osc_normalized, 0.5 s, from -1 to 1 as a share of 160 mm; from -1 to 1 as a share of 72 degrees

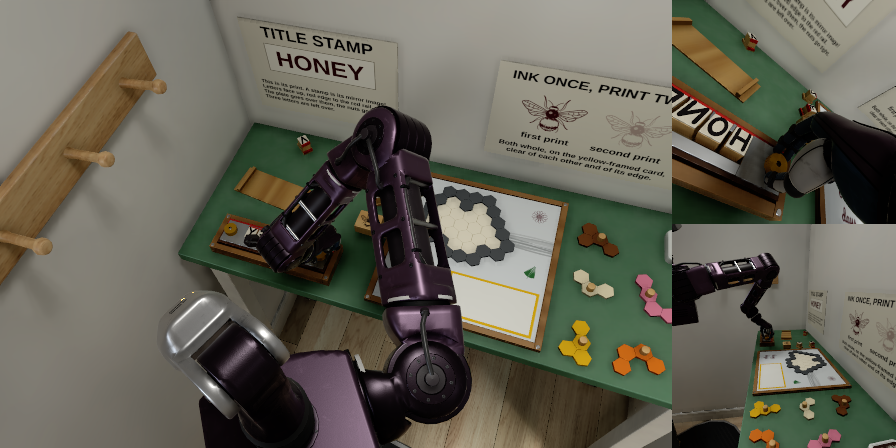R 449 -102 41, 1 0 -100, 68 -74 1, 21, tips 14 22 105, 21 55 105, 5 55 105, -8 36 48, -18 35 44. Base. Camera -107 -69 980, 54 -7 -84, -29 -95 -10

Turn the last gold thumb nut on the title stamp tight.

[-0.006, 0.001, -0.002, 0.001, 0.008, 0.666, 0.32, -0.005, -0.009, 0.000, 0.001, 0.020, 0.000, -0.004, 0.021, -0.001, 0.000, 0.000, 0.007, 0.000, 0.000, 0.000, 0.000, 0.000, 0.000]
